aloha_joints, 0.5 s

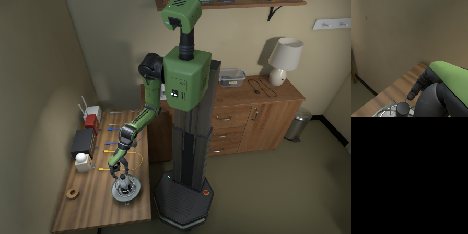R joints -16 9 125 -66 51, 425 -187 178, 25 34 -91, 81 -59 0, 22, tips 15 21 125, 15 73 126, 7 43 74, -10 40 66. Torso joints 932. Base. Camera 832 308 1120, -66 -31 -68, -42 91 0
[-0.277, 0.163, 2.183, -1.152, 0.889, 0.23, 0.015, 0.021, 0.125, 0.015, 0.073, 0.126, 0.007, 0.043, 0.074, -0.010, 0.040, 0.066, 0.932, 0.000, 0.000, 0.000]

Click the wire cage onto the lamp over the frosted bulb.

[-0.276, 0.139, 2.178, -1.145, 0.856, 0.11, 0.016, 0.032, 0.123, 0.016, 0.061, 0.123, 0.006, 0.043, 0.073, -0.010, 0.040, 0.065, 0.932, 0.000, 0.000, 0.000]
